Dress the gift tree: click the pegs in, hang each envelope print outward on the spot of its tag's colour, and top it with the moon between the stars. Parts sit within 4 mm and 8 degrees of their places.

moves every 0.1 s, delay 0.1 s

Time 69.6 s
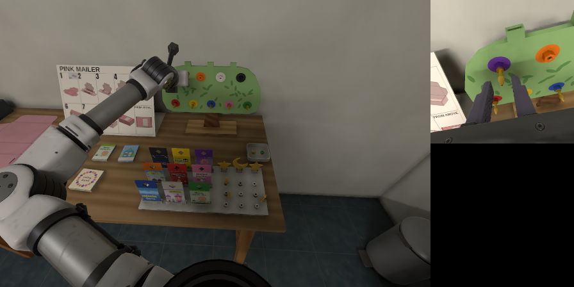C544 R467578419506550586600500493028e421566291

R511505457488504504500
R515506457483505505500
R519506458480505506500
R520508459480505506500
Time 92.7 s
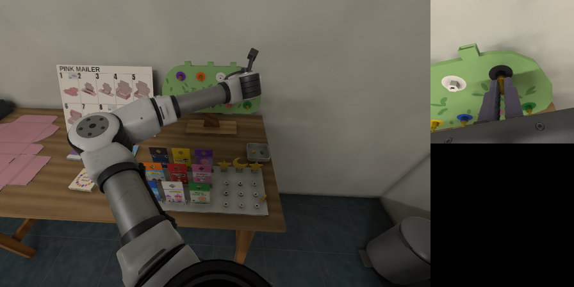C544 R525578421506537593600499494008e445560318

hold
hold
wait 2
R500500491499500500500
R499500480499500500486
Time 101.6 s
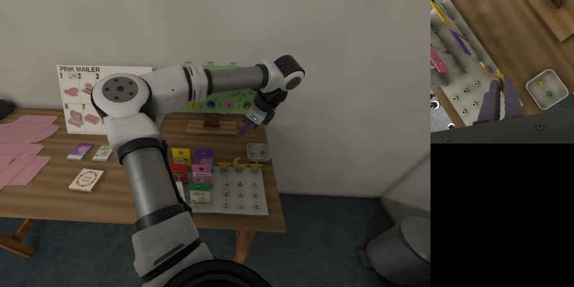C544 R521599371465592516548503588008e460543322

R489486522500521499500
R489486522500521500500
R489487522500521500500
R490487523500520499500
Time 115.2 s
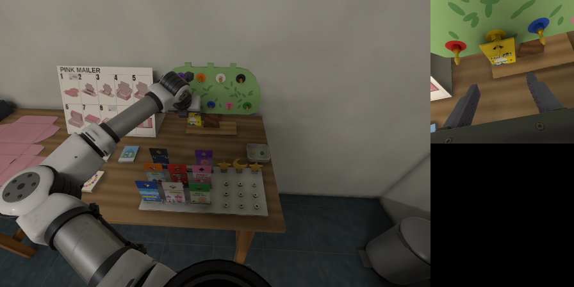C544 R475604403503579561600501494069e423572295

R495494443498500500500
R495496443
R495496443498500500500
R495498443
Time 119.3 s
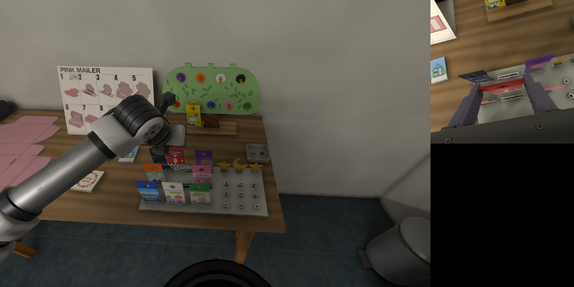C544 R469593354503582557600501494060e410570252

R489475550501500500500
R488489556502500500500
R487503558
R487512557502500500500
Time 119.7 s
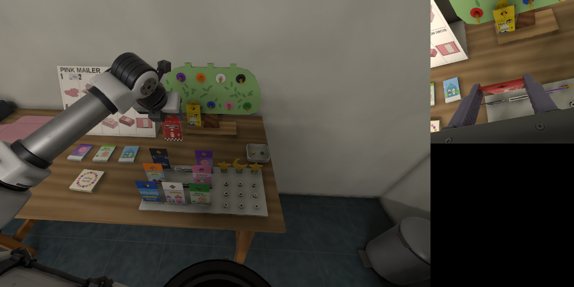C544 R464584374504581558600500493060e413563266

R487520555
R488526554502500500500
R489530552
R490534550502500500500e513522534
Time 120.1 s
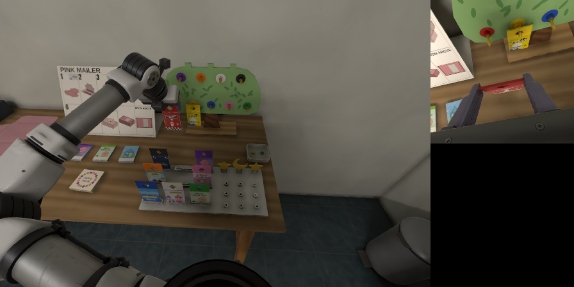C544 R460592396504581559600500493060e417566281

R492536547
R494538542
R496531533
R498522522
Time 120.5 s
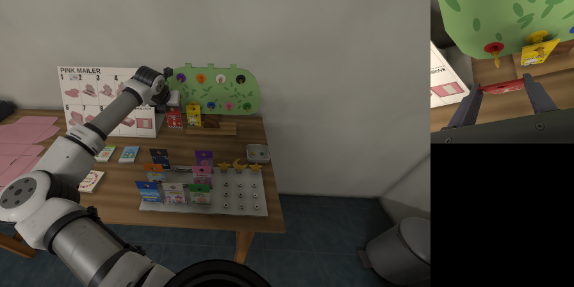C544 R457606414504580560600500493060e422574293

R499512511
hold
hold
hold
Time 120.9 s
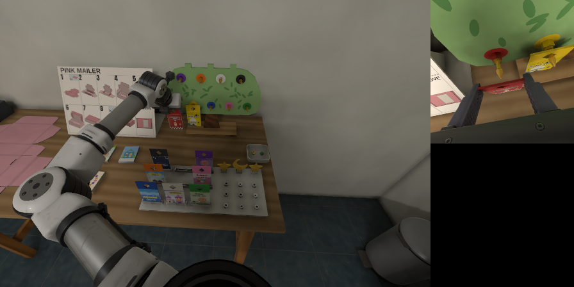C544 R457610418504580560600500493060e425577298

hold
R500501504501500500500
R500501508501499500500
R501501512
R502500514
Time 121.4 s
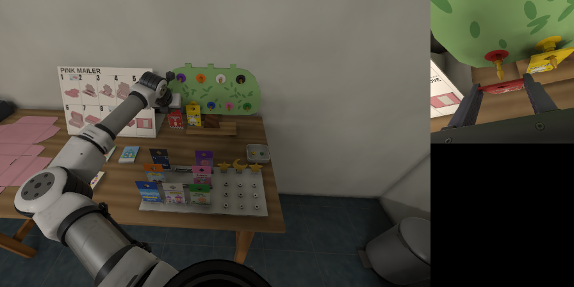C544 R456610419504579561600500493060e425577298

R501500514
R501500513
R500502509e505505507
R500504505
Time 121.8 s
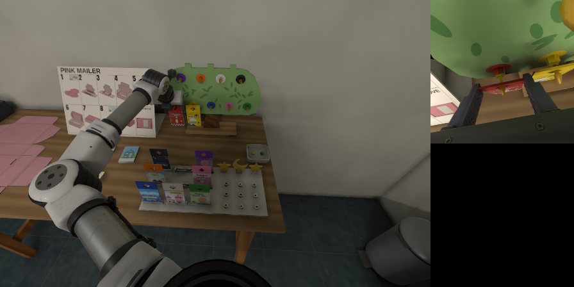C544 R457610425503579561600500494060e428577303

hold
R500500501
hold
hold
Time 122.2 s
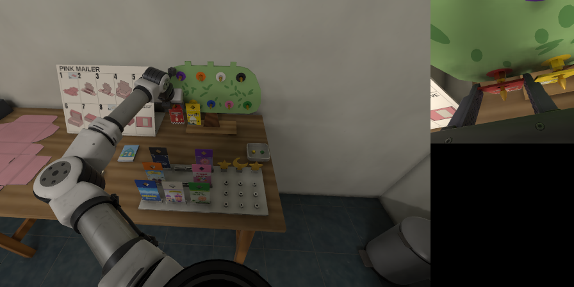C544 R457609426503579561600501494060e429576304

hold
hold
R500500500500500500514
R500500500500500500509
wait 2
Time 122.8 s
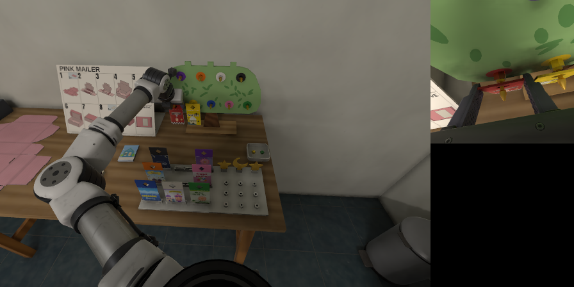C544 R457610426503579561600501494062e429576304

hold
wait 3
R500497493
R499494484
R500491474
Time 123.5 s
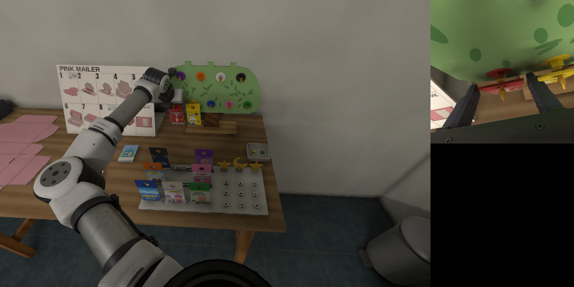C544 R457609425503579561600501494069e429576303

R504489468
R510489460
R516490453
R520491449
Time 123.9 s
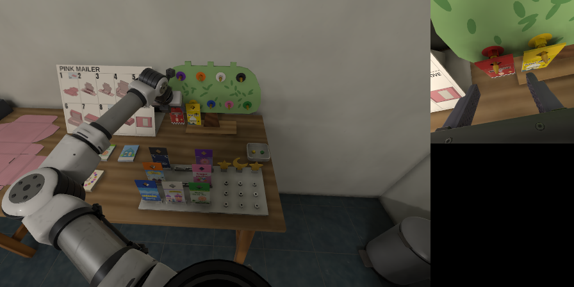C544 R459605413503579561600501494069e422574294

R521492449
R522493450498500500500e489495474
R524494450497500500500e491495477
R525495449495501500500e493493480
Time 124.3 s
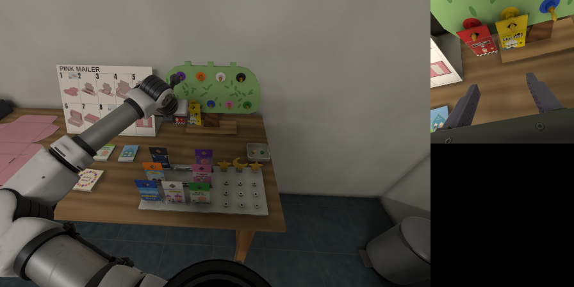C544 R467602393503579561600501494069e416572282

R525497449494501500500e495491483
R524498449493500500500
R525499449493500500500
R525500448493500500500
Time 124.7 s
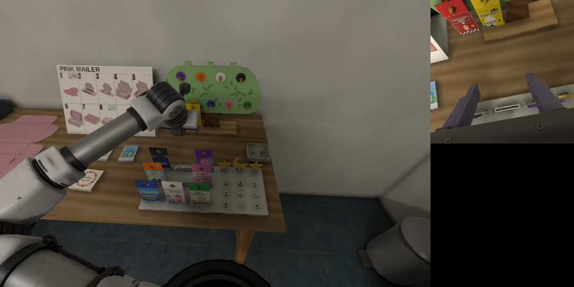C544 R476601373503583556600501494069e414569274

R524503448493500500500
R522507451493500500500
R520511455493500500500
R514514467
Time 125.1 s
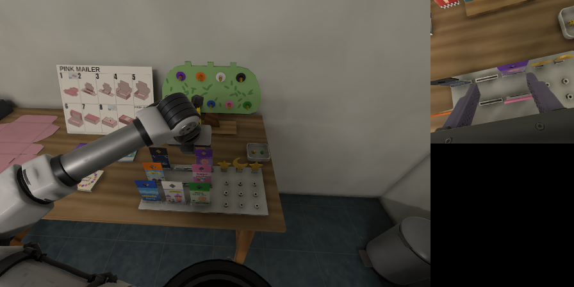C544 R485601352503587549600500494069e413565269

R507514480497500500500
R502510492
hold
hold
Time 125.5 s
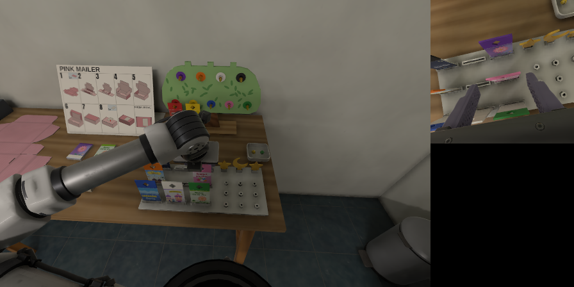C544 R489606343502589545600500494069e412565267

hold
R501507503
R501514505500501500500e500511505
R501519507
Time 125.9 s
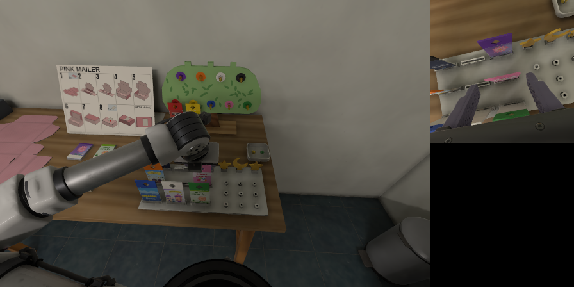C544 R489608343503590544600500494069e412565267

R500519507
R500518506
R500515505
R500509503
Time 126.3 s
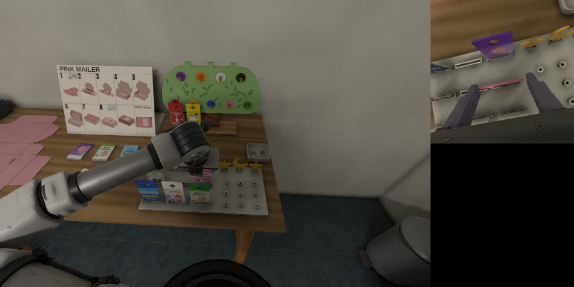C544 R489616346503590544600500493069e412570269

hold
hold
R501500500500500500488
hold
R500500500
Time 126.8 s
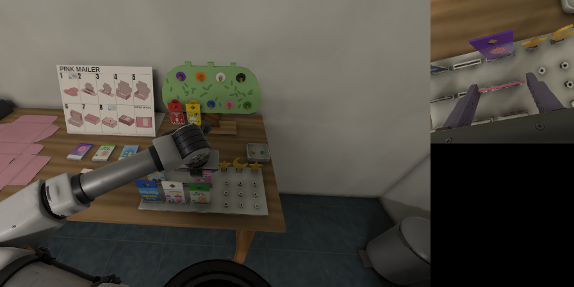C544 R489617346503590544600500493069e413571270

hold
hold
R500500500500500500496
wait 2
R500490500
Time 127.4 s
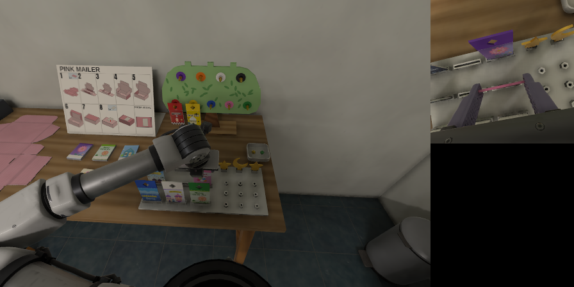C544 R489617346503590544600500493060e413571270

R500479501
R501464502
R502455505501500500500
R504447511502500500500
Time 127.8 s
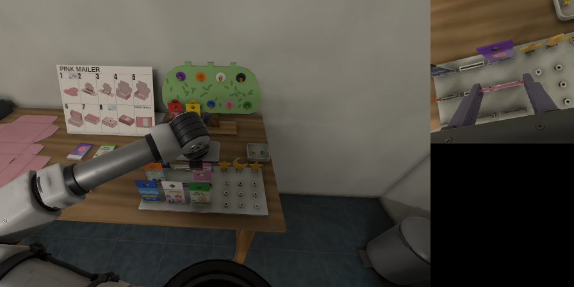C544 R490607347503590544600500493060e413567270

R507446518502500500500
R512451529502500500500
R517460539502500500500
R521475548503500500500
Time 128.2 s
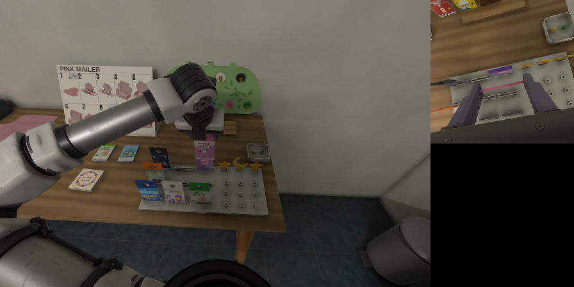C544 R493587356503588547600500493060e417556277

R522489553
R523504556503500499500e524502544
R522513555503500499500
R522521554503500500500
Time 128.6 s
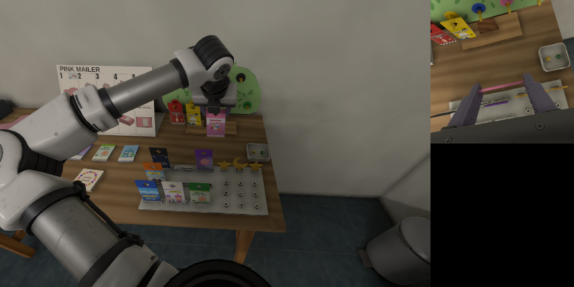C544 R502584377503587549600500493060e427551294

R520526552503500500500
R520531550503500500500
R517534548503500500500
R515537545503501500500
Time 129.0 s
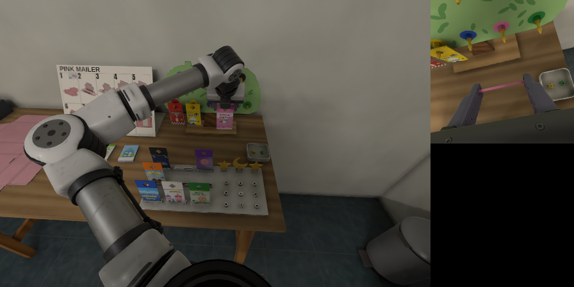C544 R510594397503586552600500493060e437555309

R512538541503501500500
R509531533502500500500
R505522523
R501512511
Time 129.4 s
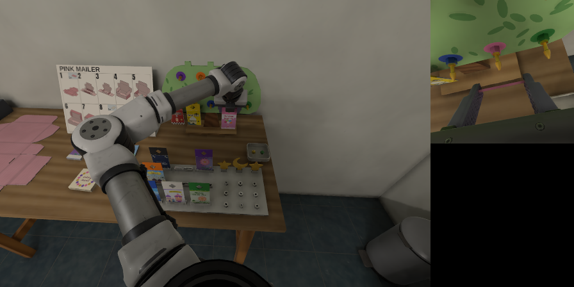C544 R515606412503584554600500493060e445562318

hold
R500501500
hold
hold
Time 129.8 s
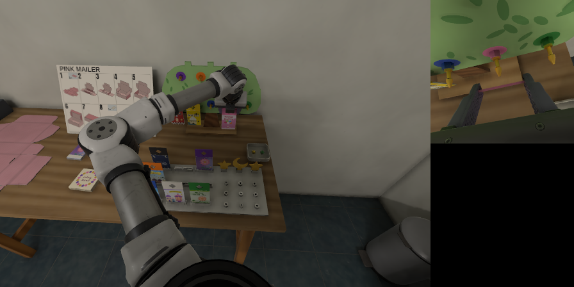C544 R515608414503584554600501493060e447564320

R500500505
R500500510
R500500513500500499500
R500500514
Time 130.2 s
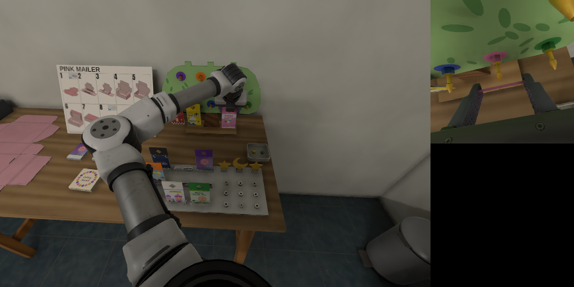C544 R515608416503584554600500493060e448564321

R500500514
R501501513
R500503509
R500503505
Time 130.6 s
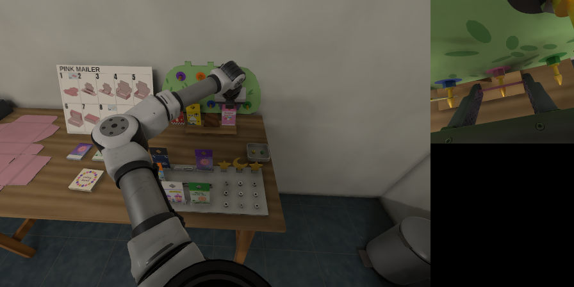C544 R515608422504584554600500493060e451564323

R500503502
Re500506501
R500501500
hold
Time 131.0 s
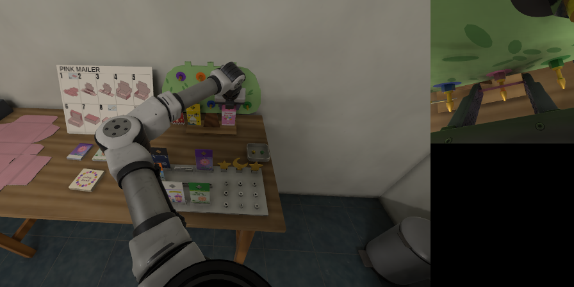C544 R515610422504584554600500493060e452566324

hold
R500500500
hold
R500500500500500500515
R500500500500500500509
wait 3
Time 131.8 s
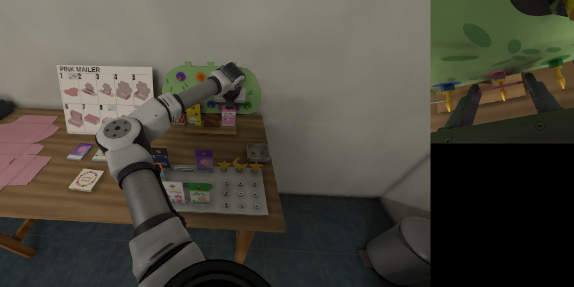C544 R515610422504584554600500493073e452567324

hold
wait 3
R500499500e501500500
Re501502500
Re501505500
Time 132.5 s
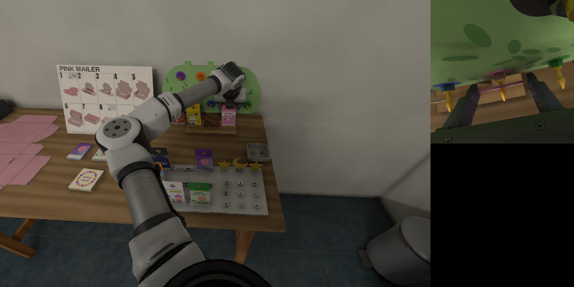C544 R515609422504584554600500493069e452566324

Re502506500
Re502508500
Re502510500
Re502509500
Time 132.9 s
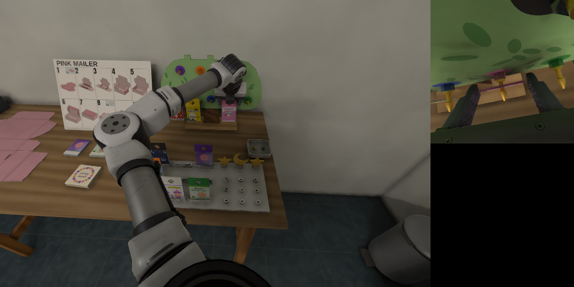C544 R515603422504584554600500493069e452563324

Re503509500
Re503510499
Re504512500
Re504513500
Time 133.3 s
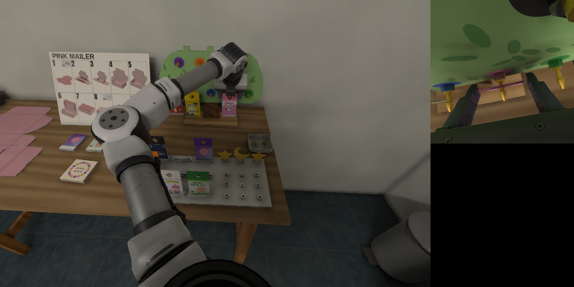C544 R515595422504584554600500493069e453558323

R500500500e504512500
Re503510500
Re503507500
R500501500
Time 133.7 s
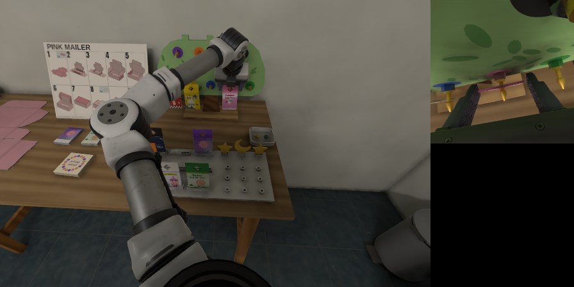C544 R515587422504584554600500493069e454555323

Re501504500
hold
hold
hold
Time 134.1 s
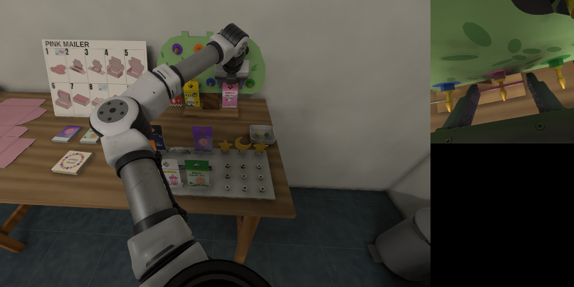C544 R515585422504584554600500493069e455554323

R500497492
R499494482
R496489470
R493488461
R489488452
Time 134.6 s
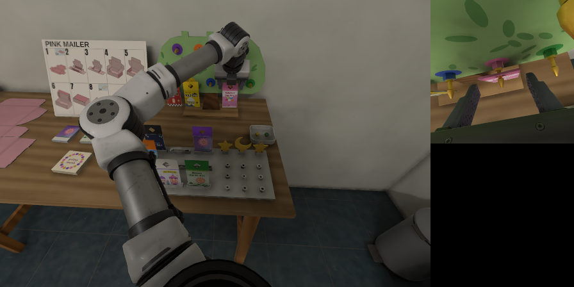C544 R515583416504584554600500493069e451553320

R486489446
R484490443
R483492442e468498465
R483494442498500500500
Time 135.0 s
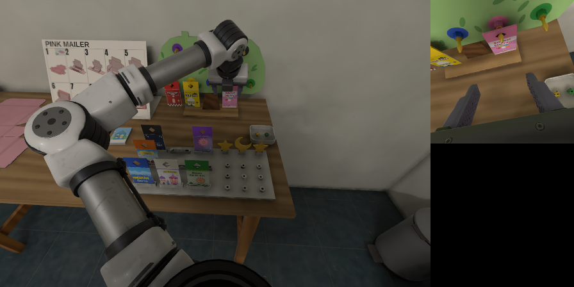C544 R510578396504584555600500493069e438549308

R482495441497500501500
R481495441496500501500
R481496441495499500500
R481497441494499500500
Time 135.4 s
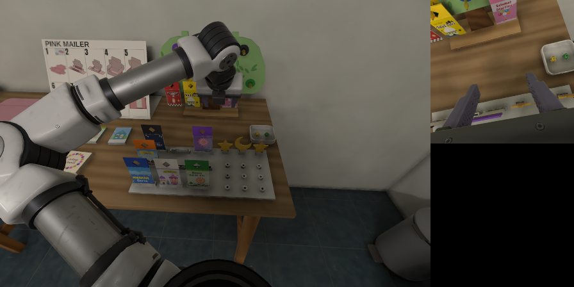C544 R503575373503585553600500493069e427548293

R482499441494500500500
R481501441494500501500
R481504441493500501500
R482507442494500500500
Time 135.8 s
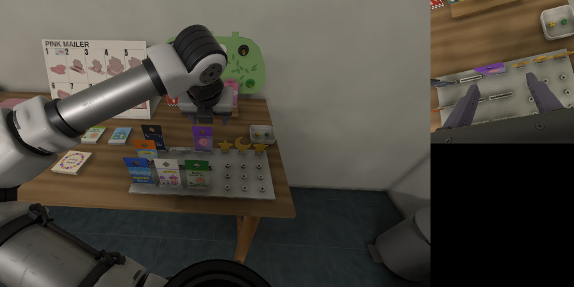C544 R495575349503588547600500494069e419549277

R484511446494500500500
R489514459
R494514474
R497510487498500500500
